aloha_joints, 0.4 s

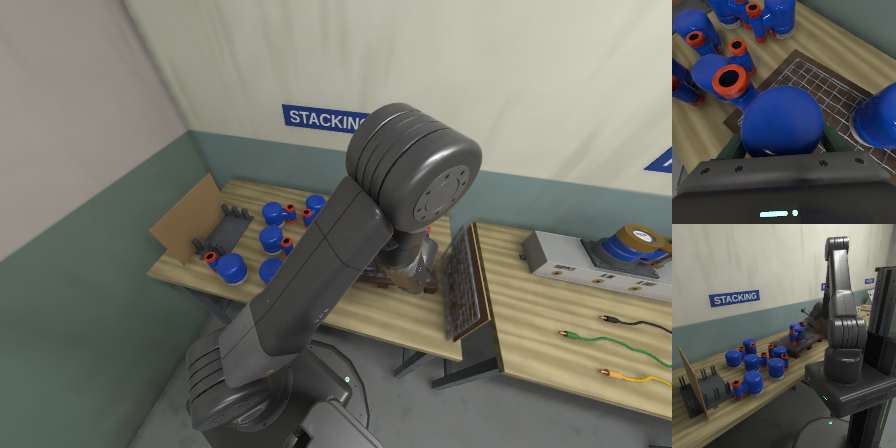R joints 115 49 104 -125 -50 -145, 35 -469 119, 61 -17 -77, -28 -96 0, 87. Torso joints 443. Base. Head -53 49. Camera -125 -66 750, 40 -52 -76, -80 -60 0
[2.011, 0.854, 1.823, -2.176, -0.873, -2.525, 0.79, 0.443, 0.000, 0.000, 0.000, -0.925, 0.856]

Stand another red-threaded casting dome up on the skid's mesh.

[2.019, 0.869, 1.822, -2.161, -0.883, -2.537, 0.70, 0.444, 0.000, 0.000, 0.000, -0.924, 0.856]
